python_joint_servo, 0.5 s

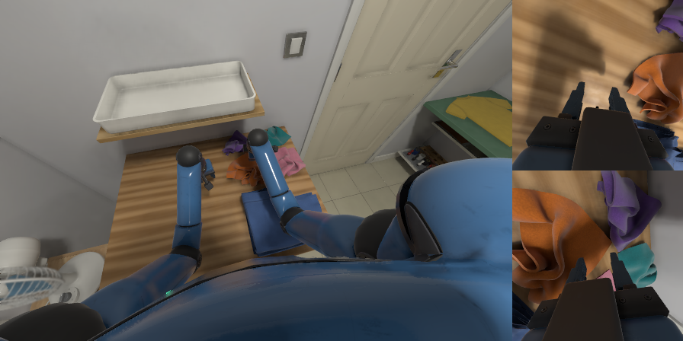R joints -10 19 100 -3 -93 -72, 618 -132 834, 43 2 -90, 89 -16 42, 46. L joints -16 16 109 -2 -111 23, 534 95 842, 24 -4 -97, 13 -99 7, 47. Torso joints 584. Base. Camera 98 -18 1497, 53 -14 -84, -26 -97 0
right.servo_j([-0.179, 0.332, 1.738, -0.058, -1.631, -1.255])
right.gripper.move(0.046)
left.servo_j([-0.272, 0.273, 1.903, -0.026, -1.930, 0.394])
left.gripper.move(0.047)
torso.move(0.584)
base.move(0.000, 0.000, 0.000)

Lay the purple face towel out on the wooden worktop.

right.servo_j([-0.171, 0.462, 1.518, -0.049, -1.654, -1.543])
left.servo_j([-0.349, 0.343, 1.756, 0.017, -1.868, 0.437])
